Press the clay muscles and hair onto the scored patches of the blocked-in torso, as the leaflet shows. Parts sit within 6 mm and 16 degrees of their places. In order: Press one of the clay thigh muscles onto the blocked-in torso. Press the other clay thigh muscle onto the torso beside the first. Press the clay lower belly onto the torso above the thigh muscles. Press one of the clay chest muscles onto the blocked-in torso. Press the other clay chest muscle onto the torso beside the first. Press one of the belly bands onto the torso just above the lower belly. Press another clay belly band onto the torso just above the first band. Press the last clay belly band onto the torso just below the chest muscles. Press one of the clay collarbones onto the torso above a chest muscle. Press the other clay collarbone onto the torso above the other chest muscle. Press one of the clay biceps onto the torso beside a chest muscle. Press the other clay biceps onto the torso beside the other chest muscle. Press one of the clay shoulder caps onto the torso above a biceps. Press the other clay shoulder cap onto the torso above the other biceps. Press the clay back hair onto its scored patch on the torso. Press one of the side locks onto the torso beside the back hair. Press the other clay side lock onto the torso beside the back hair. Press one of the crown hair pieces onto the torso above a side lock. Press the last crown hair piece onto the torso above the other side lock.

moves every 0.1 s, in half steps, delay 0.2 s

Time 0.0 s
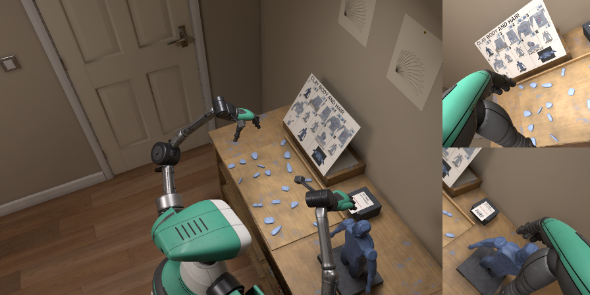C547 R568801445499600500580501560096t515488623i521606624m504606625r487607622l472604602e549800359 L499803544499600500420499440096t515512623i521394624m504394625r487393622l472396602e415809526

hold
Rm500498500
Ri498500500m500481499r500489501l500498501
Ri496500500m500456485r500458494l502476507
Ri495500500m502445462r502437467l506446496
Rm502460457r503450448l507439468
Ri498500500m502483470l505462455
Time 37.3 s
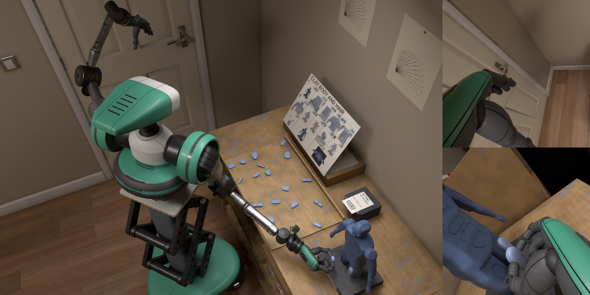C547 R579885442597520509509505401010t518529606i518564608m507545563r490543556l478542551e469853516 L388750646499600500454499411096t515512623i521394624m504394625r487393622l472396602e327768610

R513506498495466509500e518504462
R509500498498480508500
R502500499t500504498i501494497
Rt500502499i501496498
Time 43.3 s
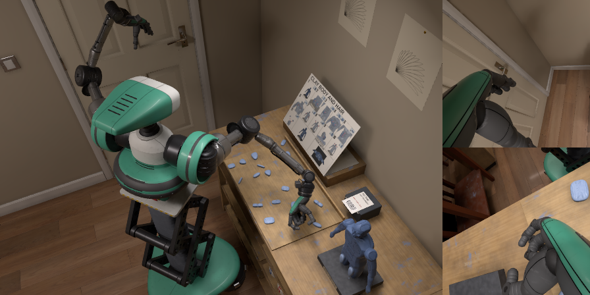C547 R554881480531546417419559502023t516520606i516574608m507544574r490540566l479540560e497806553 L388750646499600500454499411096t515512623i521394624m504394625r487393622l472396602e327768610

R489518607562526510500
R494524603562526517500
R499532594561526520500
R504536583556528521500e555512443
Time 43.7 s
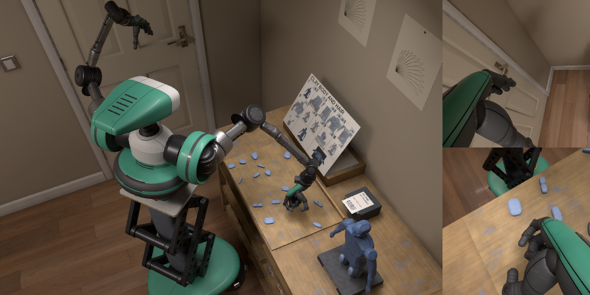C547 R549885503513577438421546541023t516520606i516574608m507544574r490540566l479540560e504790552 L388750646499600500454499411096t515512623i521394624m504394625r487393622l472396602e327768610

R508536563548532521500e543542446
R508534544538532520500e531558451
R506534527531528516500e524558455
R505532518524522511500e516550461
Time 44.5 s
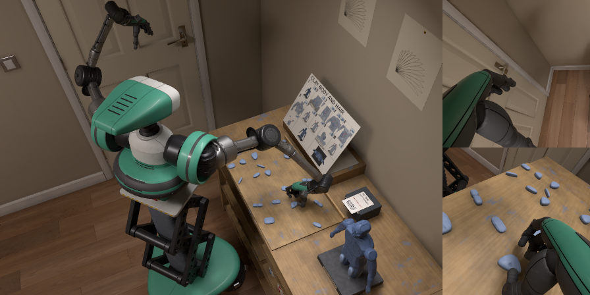C547 R549898523479596483437500578023t516520606i516574608m507544574r490540566l479540560e517801535 L388750646499600500454499411096t515512623i521394624m504394625r487393622l472396602e327768610

R497516495502502499500e496518499
R496530493502504499500e493534496
R496534493501504498500e492538493
R499524498e493528496
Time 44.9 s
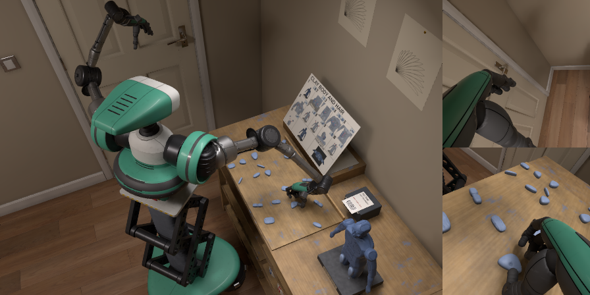C547 R548900523480597484438500579023t516520606i516574608m507544574r490540566l479540560e517802535 L388750646499600500454499411096t515512623i521394624m504394625r487393622l472396602e327768610

R500520500e493524494
R500518500e495522494
Re499512496
hold
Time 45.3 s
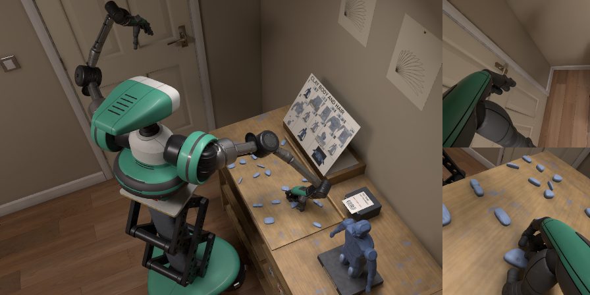C547 R548906522480597484439500579023t516520606i516574608m507544574r490540566l479540560e515809533 L388750646499600500454499411096t515512623i521394624m504394625r487393622l472396602e327768610

hold
hold
Rt501505501i501495501
hold
hold
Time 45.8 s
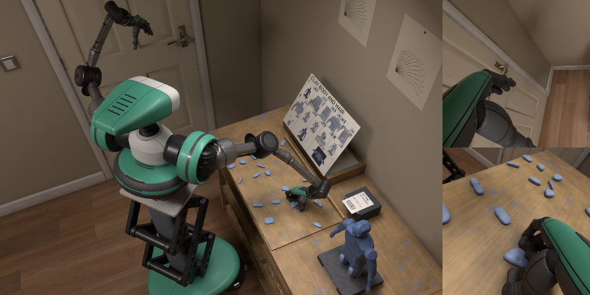C547 R548906522480597485439500579023t516520606i516573607m507544574r490540566l479540560e515810533 L388750646499600500454499411096t515512623i521394624m504394625r487393622l472396602e327768610

Rt500503500i500495500
Ri500495500
Rt500502500i500495500
Rt500501500i500499500
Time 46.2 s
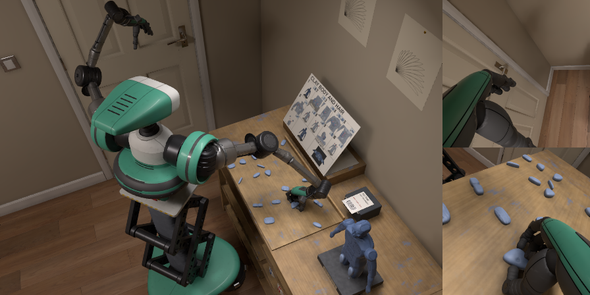C547 R548906522480597484439500579016t517524606i517567608m507544574r490540566l479540560e515810533 L388750646499600500454499411096t515512623i521394624m504394625r487393622l472396602e327768610

Ri500498499r500500499
Rt500504499i501496498m500500497r500500497l500500498
Rt500505499i501495498l501500497
Rm500500497r500500497
Rt499505499i501493498m500500497r500500497l501501498
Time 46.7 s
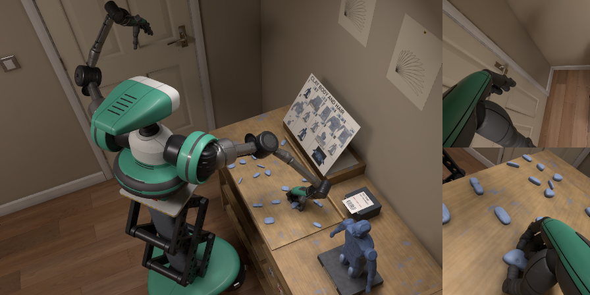C547 R548906522480597484439500579014t518525606i518565607m507544573r490540565l478540559e515810533 L388750646499600500454499411096t515512623i521394624m504394625r487393622l472396602e327768610

Rm500500497l500500498
Rm500500497r500500497l500500498
hold
Rm500500497r500500497l500501498
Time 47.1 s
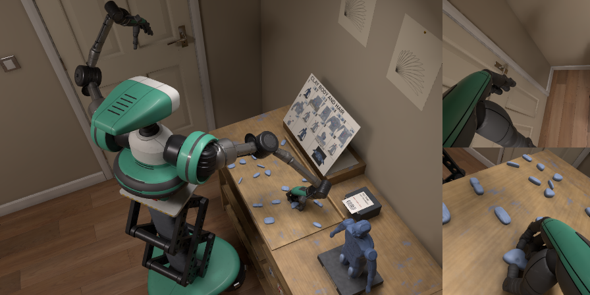C547 R548906522480597484439500579013t518526606i518565608m507544569r490540561l479540556e515810533 L388750646499600500454499411096t515512623i521394624m504394625r487393622l472396602e327768610

hold
Rm500500497r499501498l500501498
hold
hold
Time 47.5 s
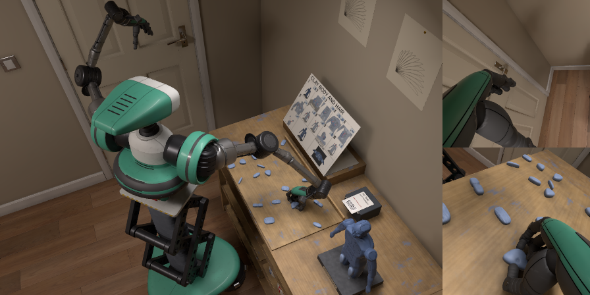C547 R548906522480597484439500579013t518526607i518565608m507544565r490540558l479541553e515810533 L388750646499600500454499411096t515512623i521394624m504394625r487393622l472396602e327768610

R499494502t499505498m500501499r500501499l500501498
R498484501
R498472499t500504498m500501499r500501499
R499462496500498500500t500501498i501495498r500502499
R499450489502494494500i501496498m500500501r500501501l501499501
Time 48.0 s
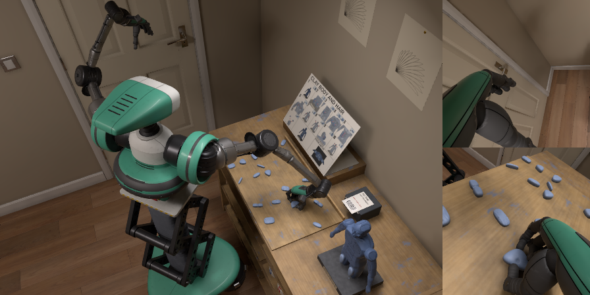C547 R548904522480597484439500579013t517527607i518565608m507545563r490542557l478542551e515808534 L388750646499600500454499411096t515512623i521394624m504394625r487393622l472396602e327768610

R499442483505488489500t499501499m500499503r500500502l501499502
R502434473508480480500
R504428466508472473500t499502499i500495498
R504416451505464468500t500503498m500500499
